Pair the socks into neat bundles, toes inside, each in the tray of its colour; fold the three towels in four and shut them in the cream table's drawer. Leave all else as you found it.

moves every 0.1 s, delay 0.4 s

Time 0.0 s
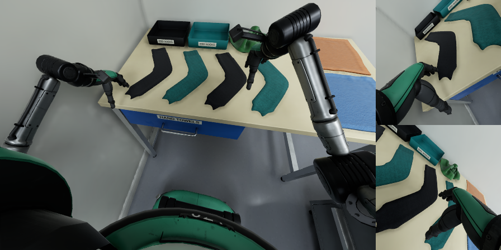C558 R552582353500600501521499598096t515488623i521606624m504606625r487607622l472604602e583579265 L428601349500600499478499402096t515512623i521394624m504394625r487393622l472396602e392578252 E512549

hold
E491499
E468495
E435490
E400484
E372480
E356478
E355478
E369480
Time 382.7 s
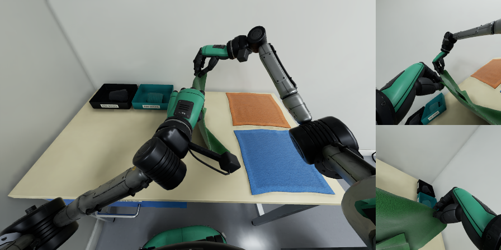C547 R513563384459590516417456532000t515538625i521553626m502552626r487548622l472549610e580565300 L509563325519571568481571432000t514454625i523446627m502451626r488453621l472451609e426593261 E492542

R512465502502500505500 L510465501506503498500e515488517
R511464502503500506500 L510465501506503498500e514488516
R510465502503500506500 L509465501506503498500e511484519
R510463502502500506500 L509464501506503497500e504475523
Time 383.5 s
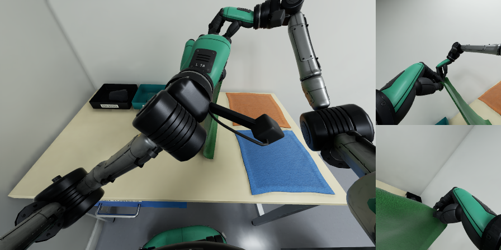C547 R523535386444580522426440529000t514538625i521553627m502552626r487548622l472549610e582556303 L519535327528558577480581445000t514454625i523446627m502451626r488453621l472451609e437584275 E492542

R503486500501501502500 L502486500502501499500e497485508
L501494500e498493503
hold
R500500500
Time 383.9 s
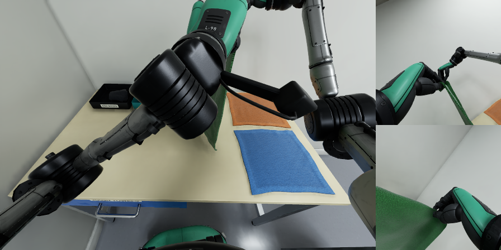C547 R526522386439576524430435528000t514538625i521554627m502552626r487548622l472549610e582551304 L522522328531552580481586452000t514454625i523446627m502451626r488453621l472451609e437573284 E492542

hold
hold
hold
hold
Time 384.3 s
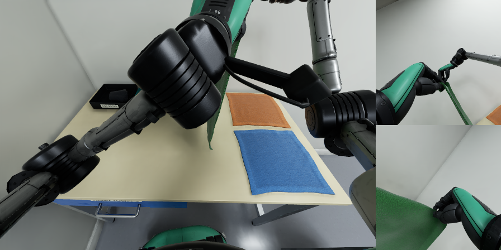C547 R526519386438574525431433528000t514538625i521554627m502552626r487548622l472549610e582549305 L522519328532550580481587454000t514454625i523446627m502451626r488453621l472451609e436569286 E492542

hold
hold
hold
hold
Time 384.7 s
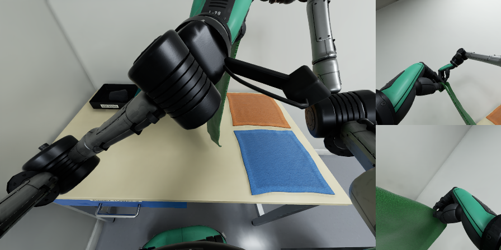C547 R526519387438574525431433528000t514538625i521554627m502552626r487548622l472549610e582549305 L522519328532550580481587454000t514454625i523446627m502451626r488453621l472451609e436569286 E492542

hold
hold
hold
hold
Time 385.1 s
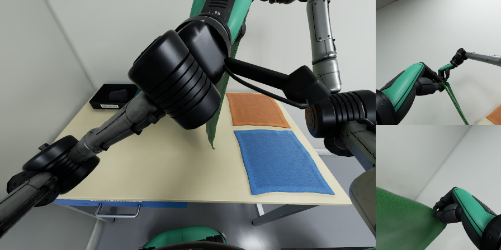C547 R526519387438574525431433528000t514538625i521554627m502552626r487548622l472549610e582549305 L522519328532550580481587454000t514454625i523446627m502451626r488453621l472451609e436569286 E492542

hold
hold
hold
hold
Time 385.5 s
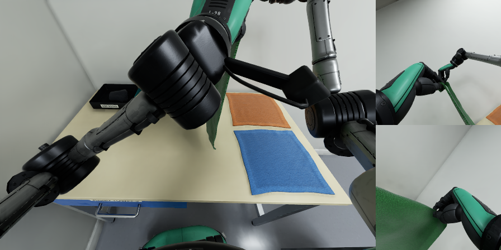C547 R526519387438574525431433528000t514538625i521554627m502552626r487548622l472549610e582549305 L522519328532550580481587454000t514454625i523446627m502451626r488453621l472451609e436569286 E492542

hold
hold
hold
hold
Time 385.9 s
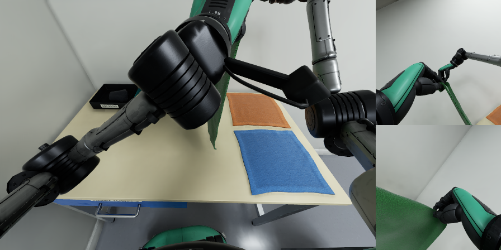C547 R526519387438574525431433528000t514538625i521554627m502552626r487548622l472549610e582549305 L522519328532550580481587454000t514454625i523446627m502451626r488453621l472451609e436569286 E492542

hold
hold
hold
hold
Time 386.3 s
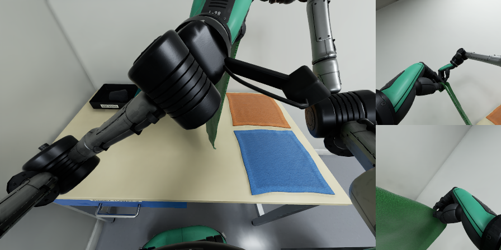C547 R526519387438574525431433528000t514538625i521554627m502552626r487548622l472549610e582549305 L522519328532550580481587454000t514454625i523446627m502451626r488453621l472451609e436569286 E492542

hold
hold
hold
hold
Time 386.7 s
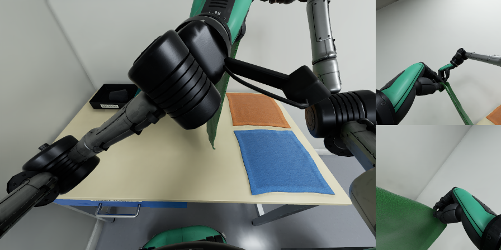C547 R526519387438574525431433528000t514538625i521554627m502552626r487548622l472549610e582549305 L522519328532550580481587454000t514454625i523446627m502451626r488453621l472451609e436569286 E492542

hold
hold
hold
hold
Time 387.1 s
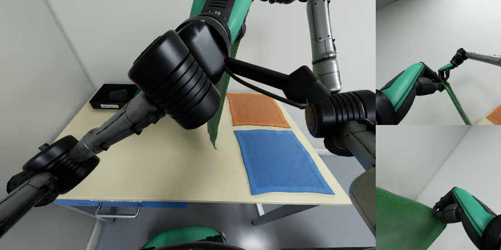C547 R526519387438574525431433528000t514538625i521554627m502552626r487548622l472549610e582549305 L522519328532550580481587454000t514454625i523446627m502451626r488453621l472451609e436569286 E492542

hold
hold
hold
hold
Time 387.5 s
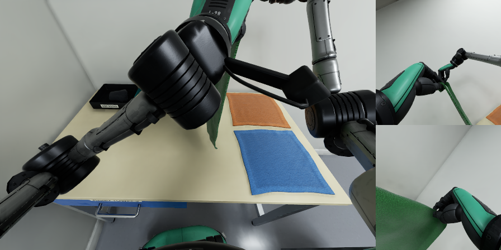C547 R526519387438574525431433528000t514538625i521554627m502552626r487548622l472549610e582549305 L522519328532550580481587454000t514454625i523446627m502451626r488453621l472451609e436569286 E492542

hold
hold
hold
hold
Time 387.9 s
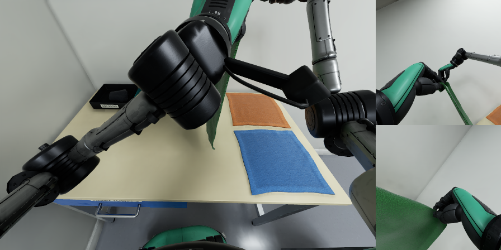C547 R526519387438574525431433528000t514538625i521554627m502552626r487548622l472549610e582549305 L522519328532550580481587454000t514454625i523446627m502451626r488453621l472451609e436569286 E492542

hold
hold
hold
hold
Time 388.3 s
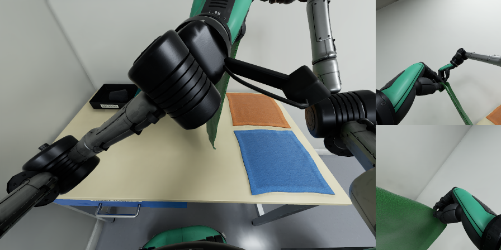C547 R526519387438574525431433528000t514538625i521554627m502552626r487548622l472549610e582549305 L522519328532550580481587454000t514454625i523446627m502451626r488453621l472451609e436569286 E492542

hold
R507500500 L507499499500501500500
R516500500 L515500499499501500500
R526501499 L525501498499502501500
R532502499 L530502498498502501500e520492506
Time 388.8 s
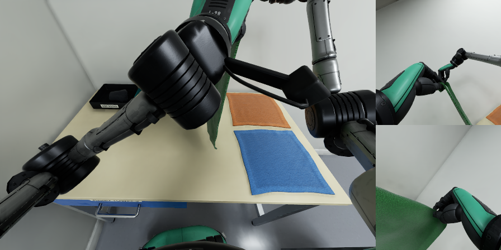C547 R526519387438574525431433528000t514538625i521554627m502552626r487548622l472549610e582549305 L522519328532550580481587454000t514454625i523446627m502451626r488453621l472451609e436569286 E492542

R533506499 L531504498498503501500e516487508
R530508499 L528507499497504501500e510484508
R522510500 L519510499497504502500e504490505
R512511500 L510511500497503502500
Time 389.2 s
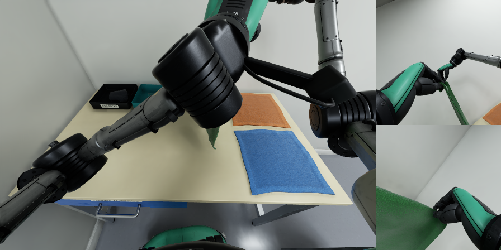C547 R533519386438574525431433528000t514538625i521554627m502552626r487548622l472549610e584549304 L529520328533551579480586453000t514454625i523446627m502451626r488453621l472451609e441569287 E492542

R500516500m503485492 L500516500495502502500
R491521500 L491519501493501503500
R482525500 L483523501493501503500
R478528500 L478526502493500504500
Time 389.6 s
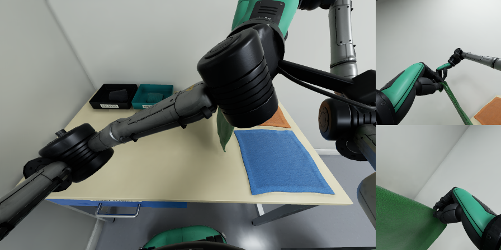C547 R544522386438574525431433528000t514538625i521554627m502552626r487548622l472549610e587549302 L539523327535555575476583450000t514454625i523446627m502451626r488453621l472451609e445563289 E492542

R476527501i497472486 L477527502492500504500e476510492
R477525501 L477525502492500504500e477507492
R478523500 L478522501493500503500e478507492
R478523499499499499500 L478521501493500504500
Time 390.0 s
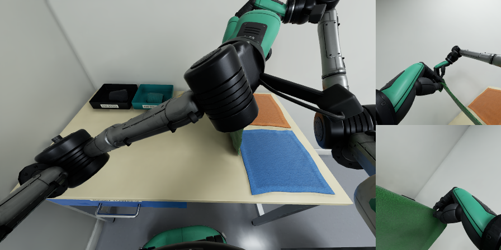C547 R540531387438574525431433528000t514538625i521554627m502552627r487548622l472549610e588555301 L535531327534563570472578444000t514454625i523446627m502451626r488453621l472451609e442566288 E492542

R476522499e495510497 L477521501493500504500e482511489
R476521500500500499500 L476521501493500504500e483512486
R476521500 L476521501492500503500
R476520499500500499500 L476520501493500504500
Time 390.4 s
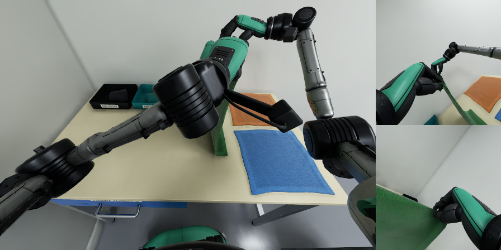C547 R531542387438575525431433528000t515538625i521553627m502552627r487548622l472549610e585562299 L526542328531571563469570436000t514454624i523446627m502451626r488453621l472451609e433570284 E492542

R475521499 L476520501493500504500
R476521500500500499500 L477520501493500504500
R476521500500501499500 L477520501493499503500
R477521500499501499500 L477521501493499503500
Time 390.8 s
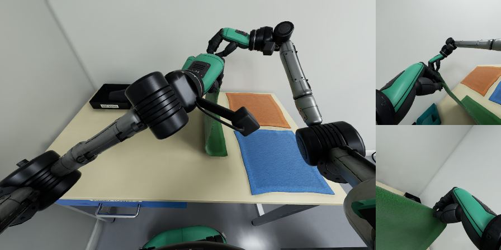C547 R522550387439576524430435528000t515538625i521553627m502552627r487548622l472549610e583566298 L517550328528579555466562429000t514454624i523446627m502451626r488453621l472451609e425575279 E492542

R477521499499501499500 L477521501493499503500
R477522499499501498500 L478521501493499503500
R477521500500501498500 L478521501494499504500
R477521500 L477521501494499504500
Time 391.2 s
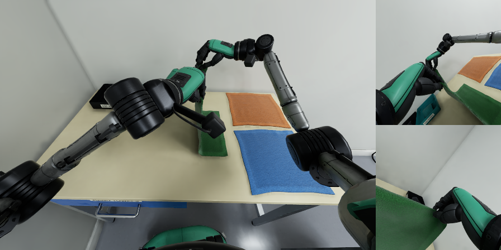C547 R512559387441577524429436529000t515538625i521553627m502552626r487548622l472549610e579570297 L507559328523585548463553424000t514453624i523446627m502451626r488453621l472451609e417577274 E492542

R477522500500501499500 L477522501494499503500
R477522500499501498500 L477522501494499503500e480497484
R477521500499501498500 L477522501493499503500e481495485
R477521500500501498500 L477521501493499503500e482495485
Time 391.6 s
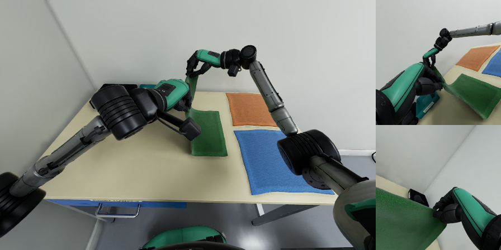C547 R503568387443578524428438530000t515538625i521553627m502552626r487548622l472549610e575573297 L498568328519589541462545419000t514453624i523446627m502451626r488453621l472451609e410578268 E492542

R476522499500501499500 L477521501494499503500e484497485
R476521499500501499500 L477521500494499503500
R477521499499502498500 L477521500495499502500
R477521499 L477521500497498502500
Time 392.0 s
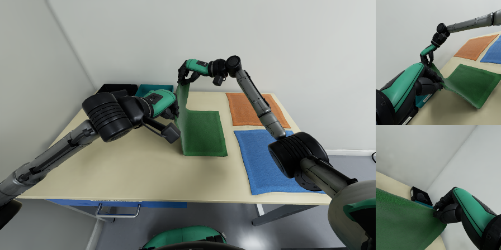C547 R494577387445580524427440532000t514538625i521553627m502552626r487548622l472549610e570576296 L488577328515593533461536415000t514453624i523446627m502451626r488453621l472451609e402577262 E492542

R477521499499502498500 L476522500498497502500
R476522499 L476522499498497501500
R477520499500502499500 L476522499498497501500
R476521499500502499500 L477521499498498501500
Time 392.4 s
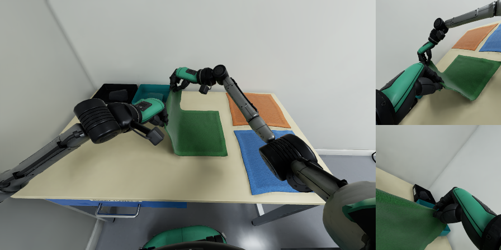C547 R484585387447581524426442533000t514538625i521553627m502552626r487548622l472549610e564578296 L479585328512596526462529412000t514453624i523446627m502451626r488453621l472451609e396576255 E492542

R477521499500502498500 L477521500498498501500
R476521499499502498500 L477521499497497501500
R476520499499502498500 L476521499497497501500
R476520499500502498500 L476521499498497501500
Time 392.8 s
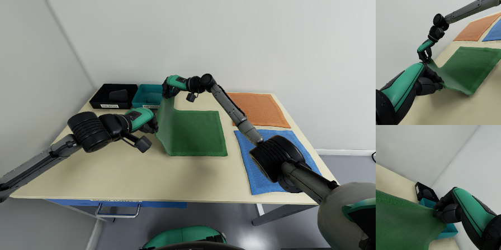C547 R475594386449582524426443536000t514538625i521553627m502552626r487548622l472549610e558579296 L470594327509597524465526410000t514453624i523446627m502451626r488453621l472451609e390574247 E492542

R476520498500502498500 L476521499498497501500
R476520498499502498500 L476521498499497501500
R476519498499503498500e481492502 L475520498500497500500
R475519498499503498500e482489504 L476520498501496500500
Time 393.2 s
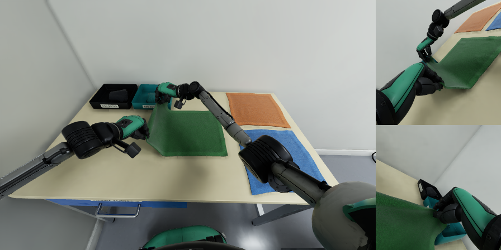C547 R465603386452584524425446538000t514538625i521553627m502552626r487548622l472549610e551579295 L460603327507597521468522408000t514453624i523446627m502451626r488453621l472451609e386572240 E492542

R475520498499504498500e481486505 L476520498501495500500
R476519498499503498500e478484505 L476520497501495500500
R478517499499503497500e474482503 L477518497501496499500
R481514499499503498500e470481501 L480516497501496499500
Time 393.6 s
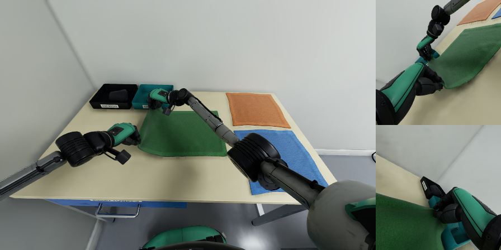C547 R455611385455586525425448541000t514538625i521553626m502552626r487548622l472549610e543577296 L451611327506598521471522407000t514453624i523446627m502451626r488453621l472451609e382568233 E492542

R485510500e470479499 L485512498501497500500
R490507499500502499500 L490508499
R495504499 L495504499
L498501499500499500500
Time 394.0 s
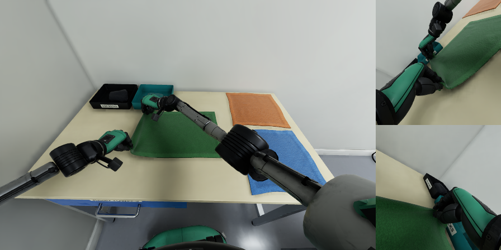C547 R446619384459588525425452545000t514538625i521553626m502552626r487548622l472549610e534571297 L441619326506597522477523405000t514453624i523446627m502451626r488453621l472451609e380565227 E492542

hold
R500500500
hold
hold
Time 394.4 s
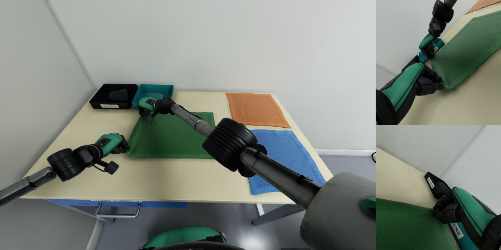C547 R442622384460588525425453547000t514538625i521553626m502552626r487548622l472549610e525565297 L438622325505597524479524405000t514453624i523446627m502451626r488453621l472451609e380564225 E492542

hold
Rt506540479i497477489m502489494r500502500l499502500 Lt506464480i496525489m503511494r499498501l499497501
Rt503518492i499494497m502502498r500508500l498510501 Lt503488493i498506497m501496498r499488502l498489502
Rt501491499i499514500m501515499r500522500l499522501 Lt501516500i499488499m501484500r499479501l499478501
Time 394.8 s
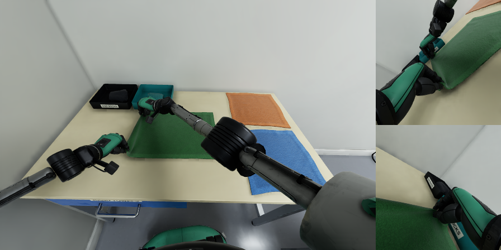C547 R442622384460588525425453547000t514538625i521553626m502552626r487548622l472549610e524564297 L437622325505597524480524405000t514453624i523446627m502451626r488453621l472451609e380564225 E492542

Rt500480500i499520500m501519499r500523499l500523500 Lt501527500i499481499m500476499r500477500l501477500
Rt501478499i499520499m501516498r501517500 Lt501531500i498480498m501479499r501484499
Rt500485500m501511500r501509499l501507499 Lt500519500i499487499m501487499r501491499l501491499
Rt500496499i500504499m500505500l501504499 Lt500506500i499496500m500496500l501496499
Rt500501500m500502501 Li500501500
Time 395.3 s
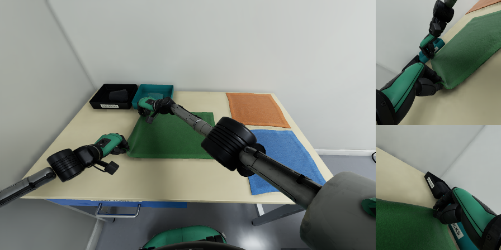C547 R442622384460588525425453547004t515538624i521556626m504557626r487556622l471559611e524564297 L437622325505597524480524405000t514455624i523442627m503445626r487442623l470441611e379564225 E492542

Lm500501500
hold
L499500500
hold
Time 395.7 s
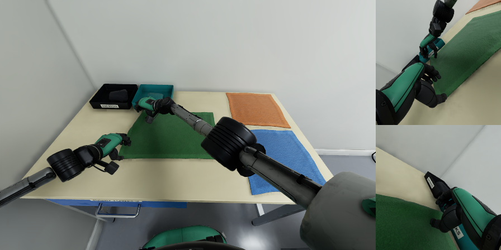C547 R442622384460588525425453547042t515518624i521575625m504575625r488575621l472576609e524564297 L438622325505597524480524405043t515482624i521424626m504424625r488426622l472424609e380564225 E492542

R500499500 L498500499
L498500498
L498500498
R499499499 L498501499
L498501499
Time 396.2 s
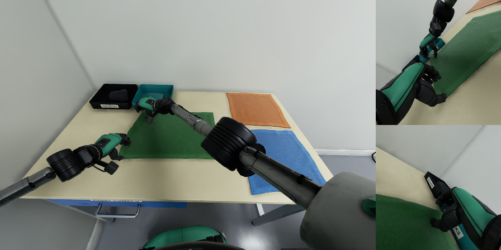C547 R442622384460588525425453547040t515519624i521575625m504575625r488575621l472577609e524564297 L437622325505597524480524405041t515481624i521426625m504425625r488425622l473423609e379564225 E492542

R500499500 L498501499
R501499500 L498500498
Re503497503
R500499499e502496503 L498500499
